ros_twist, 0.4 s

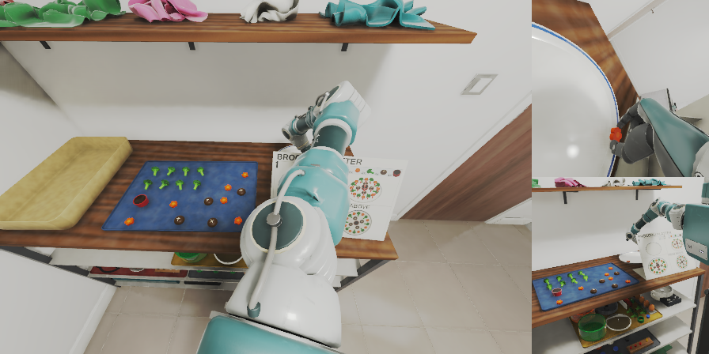R -1 -678 46, -9 40 -91, -98 -21 0, 12, tips 15 28 124, 15 66 126, 6 44 67, -10 42 59, -21 41 54. Base. Head -76 48. Camera 69 -84 641, 16 -65 -75, -97 -24 0

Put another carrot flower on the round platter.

twist: {linear: {x: 0.000, y: -0.005, z: -0.055}, angular: {x: -0.01, y: 0.00, z: 0.00}}
gripper: {position: 0.000}
thumb: {thumb_x: 0.000, thumb_y: 0.000, thumb_z: 0.000}
index: {index_x: 0.000, index_y: 0.000, index_z: 0.000}
middle: {middle_x: 0.000, middle_y: 0.000, middle_z: 0.000}
ring: {ring_x: 0.000, ring_y: 0.000, ring_z: 0.000}
little: {little_x: 0.000, little_y: 0.000, little_z: 0.000}
cmd_vel: {linear: {x: 0.000, y: 0.000}, angular: {z: 0.000}}
head: {pan: 0.00, tilt: 0.00}
